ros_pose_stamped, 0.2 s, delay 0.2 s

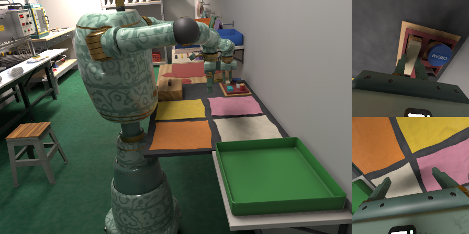R 411 19 170, 0 0 -100, 0 100 0, 110. L 476 470 49, 0 -2 -100, 98 19 0, 23. Base. Camera 503 -1197 583, -19 89 -42, 98 18 -7
right_pose: {position: {x: 0.4109, y: 0.0192, z: 0.1700}, orientation: {x: 0.000, y: -1.000, z: 0.000, w: 0.000}}
right_gripper: {position: 0.1100}
left_pose: {position: {x: 0.4764, y: 0.4701, z: 0.0489}, orientation: {x: 0.635, y: 0.773, z: -0.007, w: 0.009}}
left_gripper: {position: 0.0235}
base: {forward: 0.0000, left: 0.0000, turn_left: 0.000}

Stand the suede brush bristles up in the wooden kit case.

right_pose: {position: {x: 0.4108, y: 0.0192, z: 0.1699}, orientation: {x: 0.000, y: -1.000, z: 0.000, w: 0.000}}
left_pose: {position: {x: 0.4760, y: 0.4724, z: 0.0440}, orientation: {x: 0.634, y: 0.772, z: -0.023, w: 0.029}}
left_gripper: {position: 0.0207}
